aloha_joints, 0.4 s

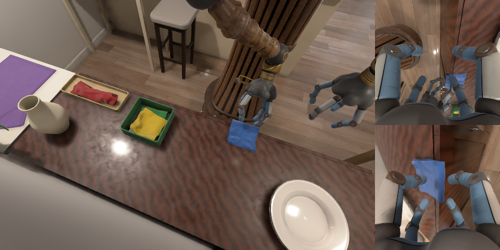R joints 6 92 -133 125 33 -82 5, 547 22 43, 63 -1 -78, -54 71 -45, 75, tips 0 -47 179, 47 0 179, 0 47 179, -47 0 179. L joints 64 106 -112 135 84 -59 -66, 497 271 166, 5 -5 -100, 72 69 0, 99, tips 0 59 179, 59 0 179, 0 -59 179, -59 0 179. Torso joints 353. Base. Camera 1036 -112 745, -44 -15 -88, -35 93 2
[1.109, 1.846, -1.955, 2.353, 1.464, -1.038, -1.150, 0.51, 0.000, 0.059, 0.179, 0.059, 0.000, 0.179, 0.000, -0.059, 0.179, -0.059, 0.000, 0.179, 0.106, 1.613, -2.329, 2.184, 0.576, -1.429, 0.079, 0.38, 0.000, -0.047, 0.179, 0.047, 0.000, 0.179, 0.000, 0.047, 0.179, -0.047, 0.000, 0.179, 0.353, 0.000, 0.000, 0.000]

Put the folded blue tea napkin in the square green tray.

[1.109, 1.845, -1.956, 2.352, 1.463, -1.037, -1.150, 0.51, 0.000, 0.059, 0.179, 0.060, 0.000, 0.179, 0.000, -0.060, 0.179, -0.059, 0.000, 0.179, 0.050, 1.477, -2.410, 2.132, 0.356, -1.647, 0.156, 0.43, 0.000, -0.052, 0.179, 0.052, 0.000, 0.179, 0.000, 0.052, 0.179, -0.052, 0.000, 0.179, 0.353, 0.000, 0.000, 0.000]
